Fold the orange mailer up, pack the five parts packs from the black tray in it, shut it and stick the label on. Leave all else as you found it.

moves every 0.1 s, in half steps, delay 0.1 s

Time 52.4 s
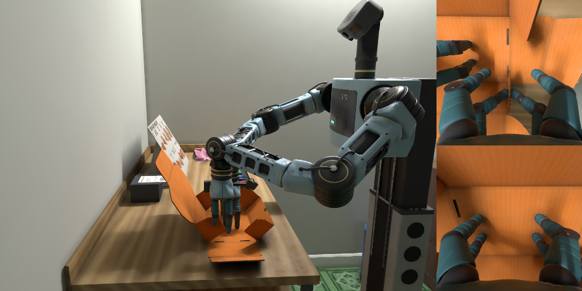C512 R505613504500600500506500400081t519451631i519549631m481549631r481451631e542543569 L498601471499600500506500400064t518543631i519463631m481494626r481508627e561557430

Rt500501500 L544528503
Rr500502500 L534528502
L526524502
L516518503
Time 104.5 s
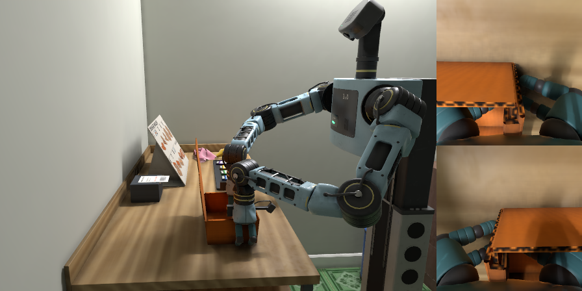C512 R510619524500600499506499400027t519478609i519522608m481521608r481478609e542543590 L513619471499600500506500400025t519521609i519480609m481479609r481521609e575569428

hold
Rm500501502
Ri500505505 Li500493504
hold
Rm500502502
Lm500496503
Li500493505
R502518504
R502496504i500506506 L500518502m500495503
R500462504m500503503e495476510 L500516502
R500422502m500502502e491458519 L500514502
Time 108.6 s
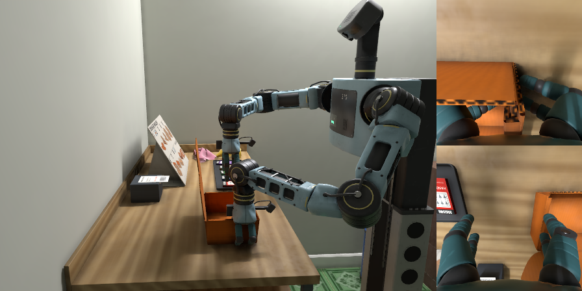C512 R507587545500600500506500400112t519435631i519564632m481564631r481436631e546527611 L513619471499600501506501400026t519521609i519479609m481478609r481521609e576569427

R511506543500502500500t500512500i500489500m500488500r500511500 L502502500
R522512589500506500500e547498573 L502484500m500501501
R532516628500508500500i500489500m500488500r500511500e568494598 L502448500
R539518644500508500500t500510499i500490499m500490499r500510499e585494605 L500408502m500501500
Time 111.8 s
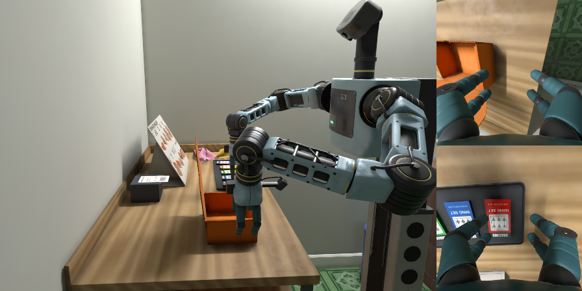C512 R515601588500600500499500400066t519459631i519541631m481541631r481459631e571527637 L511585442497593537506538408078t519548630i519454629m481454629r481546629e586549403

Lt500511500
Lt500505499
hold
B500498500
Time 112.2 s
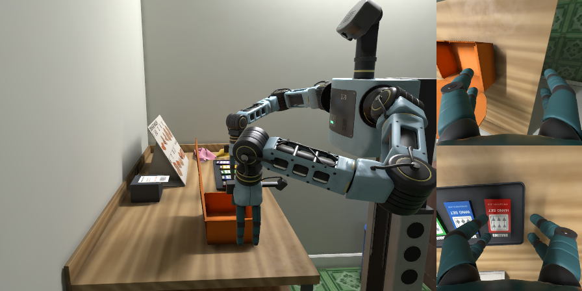C512 R515601588500600500499500400066t519459631i519541631m481541631r481459631e571527637 L511585442497593537506538408112t519565631i519434631m481434631r481566631e586549403

B503491500
B506483500
B506482500
hold
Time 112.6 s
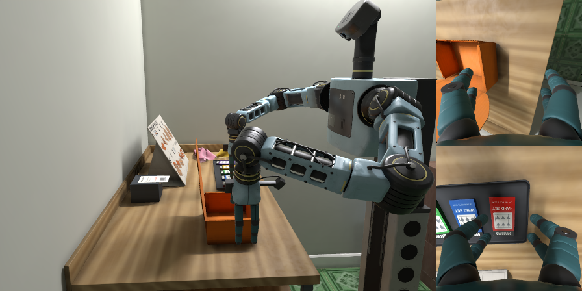C512 R514600592500600500499500400066t519459631i519541631m481541631r481459631e570527640 L510585446497593538506538408112t519566631i519434631m481434631r481566631e585549406

hold
hold
hold
hold
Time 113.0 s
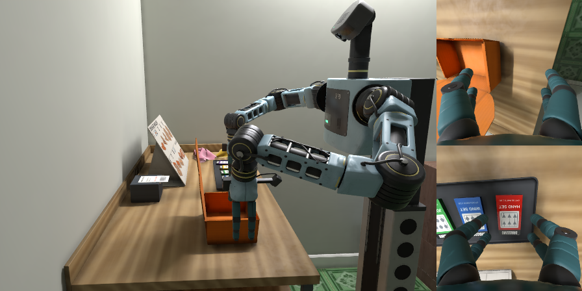C512 R513600594500600500499500400066t519459631i519541631m481541631r481459631e569527643 L510585447497593538506538408112t519566631i519434631m481434631r481566631e584549409

hold
hold
hold
hold
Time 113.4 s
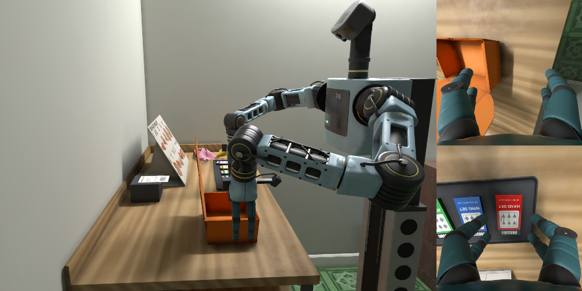C512 R513601594501600500499500400066t519459631i519541631m481541631r481459631e569527643 L509585448498593537506537407112t519566631i519434631m481434631r481566631e584549409

hold
hold
hold
R502502502 Lt500499500i500502500m500501500r500498500
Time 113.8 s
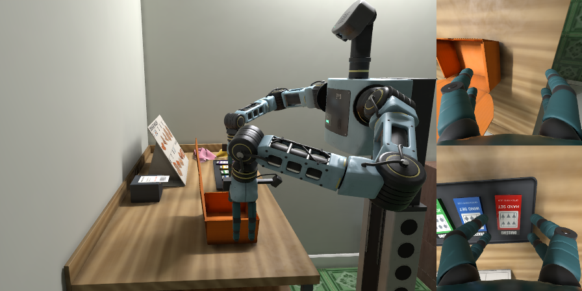C512 R513601594500600500499500400066t519459631i519541631m481541631r481459631e569527643 L509585448497593538506538408112t519566631i519434631m481434631r481566631e584549409

R502520502 Lt500487500i500512500m500512500r500487500
R504538502 Li500512500
R504554502 Lt500488500i500512500m500511500r500488500
R504558504 Lt500489500i500511500m500510500r500489500
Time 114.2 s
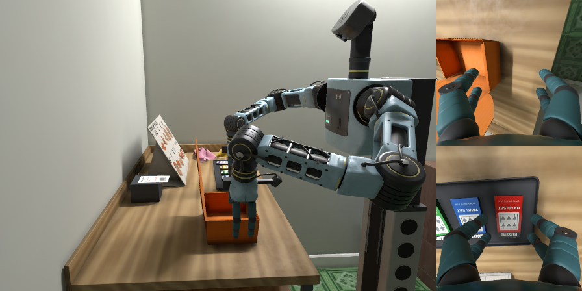C512 R513604594501600500499500400066t519459631i519541631m481541631r481459631e569528643 L510585448497593537506538408094t519554631i519444631m481444632r481555631e584549409

R502550502 Lt500489500i500511500m500511500r500488500
R502540502 Lt500495500i500510500m500511500r500495500
R502524500500498502500 Lt500496500i500504500m500503500r500496500
Lt500498500i500504500m500504500r500497500
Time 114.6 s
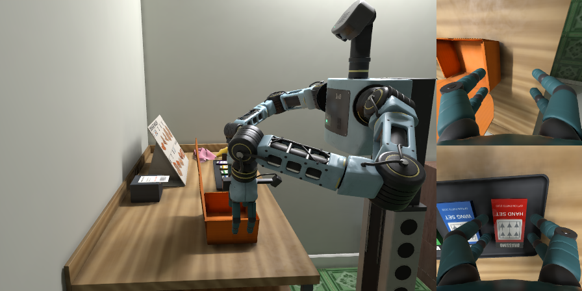C512 R513612594501600500499500400066t519459631i519541631m481541631r481459631e568531642 L509585448497593537506538407073t519545631i519455631m481455632r481545631e584549409

Lt500497500i500504500m500503500r500495500
Lt500490499i500514499m500514499r500485499
Lt500497500i500504500m500503500r500496500
Lt500501500i500498500m500499500r500502500
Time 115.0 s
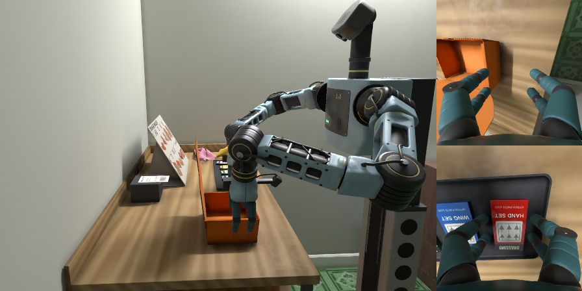C512 R513613594500600500500500400066t519459631i519541631m481541631r481459631e568531641 L510585448497593537506538407059t519538631i519463631m481462631r481537631e584549409

Lm500495500r500506500
hold
Rt500505500i500495500m500495500r500505500
hold
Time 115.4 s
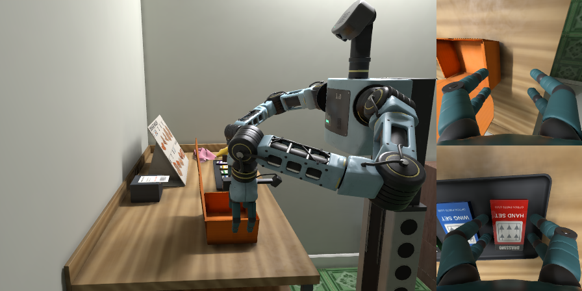C512 R513613594500600500500500400066t519459631i519541631m481541631r481459631e568531641 L509585448497593537506538408066t519541631i519459631m481459631r481541631e584549409

Rt500505500i500495500
Rt500505500i500495500m500495500r500505500
Rt500505500i500495500m500495500r500505500
Rt500505500i500495500m500495500r500505500
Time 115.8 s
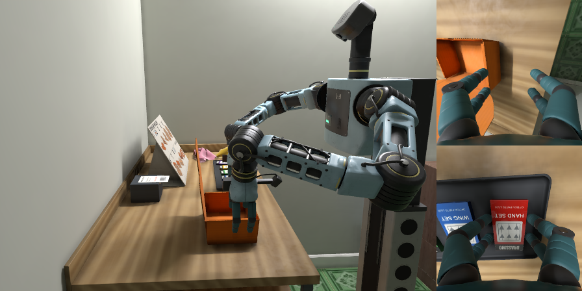C512 R513613594500600500500500400054t519465631i519536631m481536631r481465631e568531641 L509585448497593537506538408067t519541631i519458631m481458631r481542631e584549409

Rt500500499i500499500m500495500r500505500
Rt500502499i500496499r500504499
Rt500508499i500488498m500488498r500511498
Rt500513498i500480496m500481496r500519496
Rt500514497i500478495m500479495r500521495
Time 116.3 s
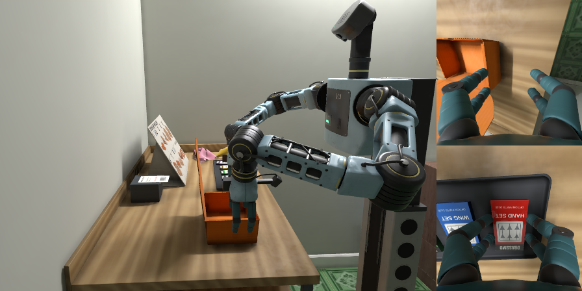C512 R513613594500600500500500400051t519467631i519534631m481534631r481467631e568531641 L509585448497593537506538408067t519541631i519458631m481458631r481542631e584549409

hold
Ri500479496
hold
R502496500t500512498
R502480500
R502458496
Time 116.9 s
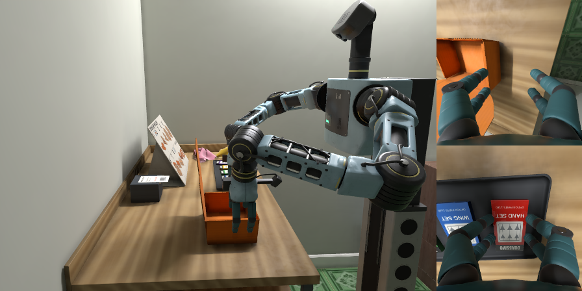C512 R513613594500600500500500400048t519469630i519533631m481533631r481468631e568531641 L509585448497593537506538408067t519541631i519458631m481458631r481542631e584549409

R501428490
R503410484
R503424486
hold
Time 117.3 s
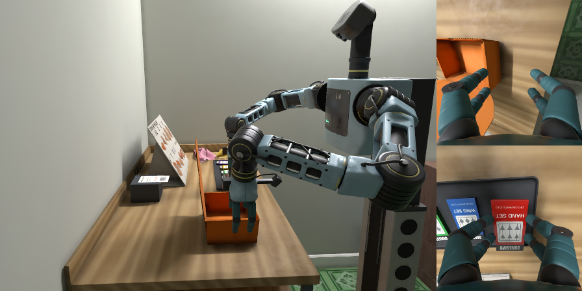C512 R513602593500600500500500400049t519469631i519533631m481533631r481468631e569529642 L509585448497593537506538408067t519541631i519458631m481458631r481542631e584549409

R502480496
hold
hold
hold
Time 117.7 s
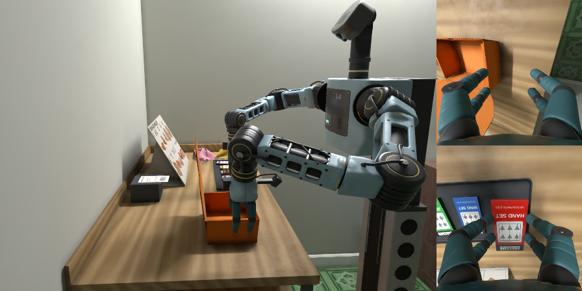C512 R513599592500600500500500400049t519469631i519533631m481533631r481468631e569528643 L509585448497593537506538407067t519541631i519458631m481458631r481542631e584549409

R504474460
R505452418e454490471
R503442380
R499446360
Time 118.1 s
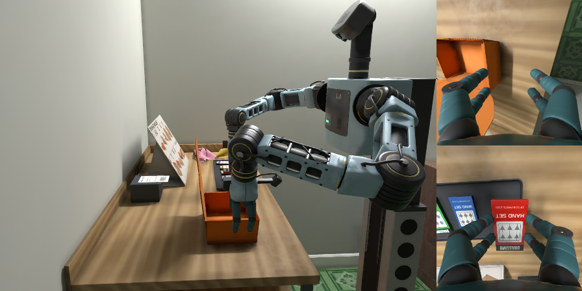C512 R514595585500600500500500400048t519469631i519533631m481533631r481468631e567527641 L510585448497593537506537407067t519541631i519458631m481458631r481542631e584549409

R493462352500498500500
R488474346
R484486345498496500500
R484490345e418504379
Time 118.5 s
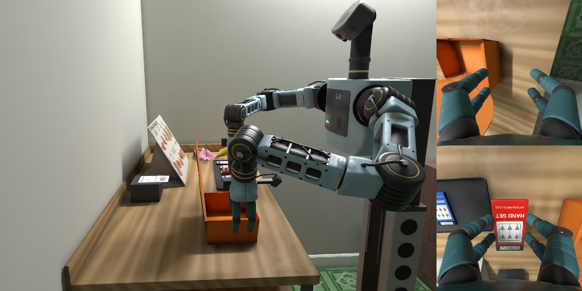C512 R512589563500600501501501400048t519469631i519533631m481533631r481468631e553527630 L509585448497593537506537407067t519541631i519458631m481458631r481542631e584549409

R482494345498496500500e428500372
R482494345
R482494345498496502500
R482496345498496502500
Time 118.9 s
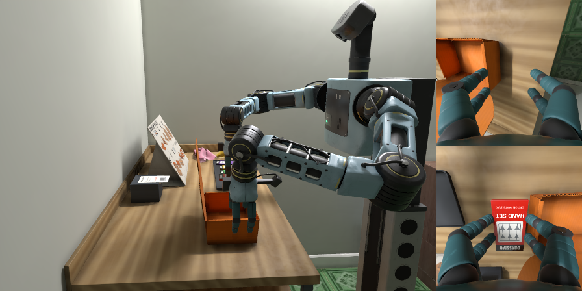C512 R509588539501600501503501400048t519469631i519533631m481533631r481468631e541528611 L509585448497593537506537407067t519541631i519458631m481458631r481542631e584549409

R482496345498496502500
R482498345498496502500
R483504349498496502500
R483518361
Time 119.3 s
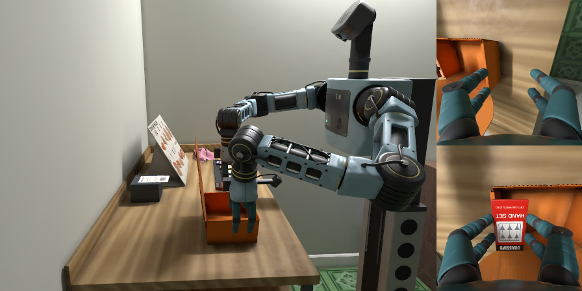C512 R505587514501600501505501400048t519469631i519533631m481533631r481468631e536528587 L509585448497593537506537407067t519541631i519458631m481458631r481542631e584549409

R490550396
R494584436498498504500e525532414
R496610472e525546448
R498618492e524550462
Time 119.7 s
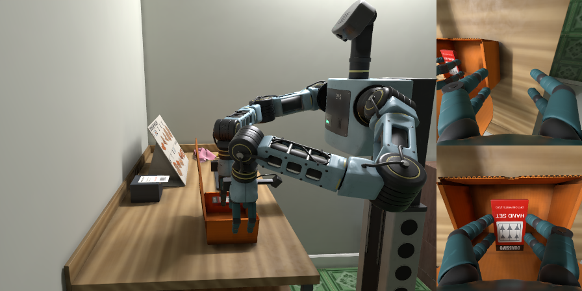C512 R503595498501600501506501400048t519469631i519533631m481533631r481468631e538531566 L510585447497593538506538408067t519541631i519458631m481458631r481542631e584549409

R500604500e522546473
R500582504
R500550504
R500526506
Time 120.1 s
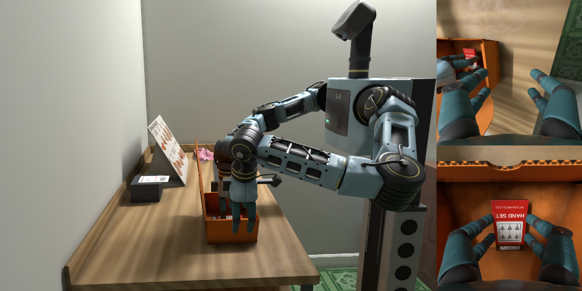C512 R503611497501600501506501400048t519469631i519533631m481533631r481468631e542538561 L509585448497593537506538408067t519541631i519458631m481458631r481542631e584549409

hold
hold
hold
hold
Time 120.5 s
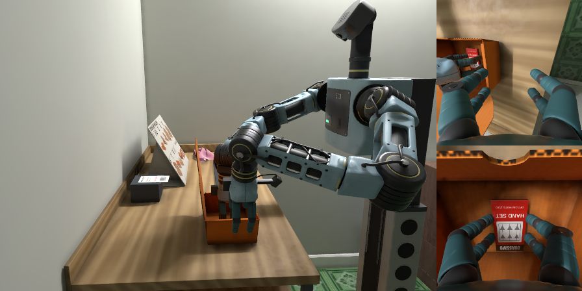C512 R503613497500600500506500400048t519469631i519533631m481533631r481468631e542539561 L509585448497593538506538408067t519541631i519458631m481458631r481542631e584549409

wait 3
R502498504
hold
hold
R502498504
hold
hold
Rt500509499i500484497m500485497r500515497
Rt500503499i500495499m500495499r500505499
Rt500499500i500501500m500501500r500499500
Rt500497500i500503500m500503500r500497500
Rt500495500i500505500m500505500r500495500
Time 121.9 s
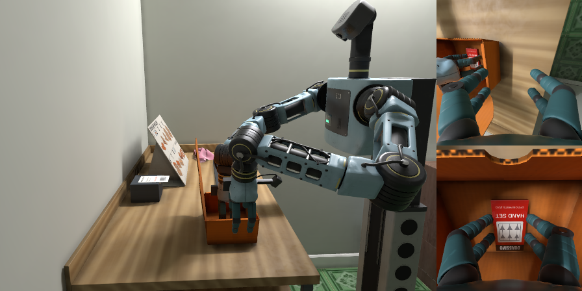C512 R503613498500600500506500400052t519467631i519535631m481535631r481467631e542539561 L509585448497593538506538408067t519541631i519458631m481458631r481542631e584549409

Rt500491500i500508500m500508500r500491500
Rt500493500i500506500m500506500r500493500
Ri500503500m500503500
R502496502t500499500r500499500
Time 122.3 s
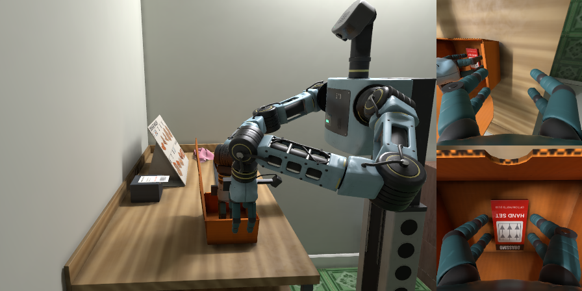C512 R503613498500600500506500400066t519459631i519542631m481541631r481459631e542539561 L509585448497593538506538408067t519541631i519458631m481458631r481542631e584549409

R502486502
R502466502
R502428504
R502392506
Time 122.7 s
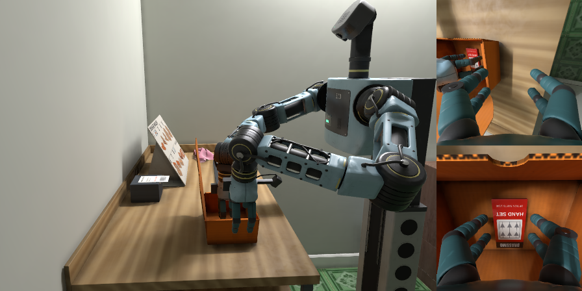C512 R503611498500600500506500400067t519459631i519542631m481541631r481459631e542539562 L509585448497593538506538408067t519541631i519458631m481458631r481542631e584549409

R505368514
R506364532e475438550
R508396570e473448582
R511436608
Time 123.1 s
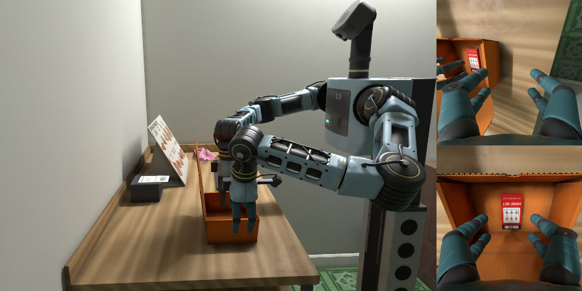C512 R503592500499600500506500400067t519459631i519542631m481541631r481459631e538531567 L509585448497593538506538408067t519541631i519458631m481458631r481542631e584549409

R515474637
R516492653
R516500657
R518504659
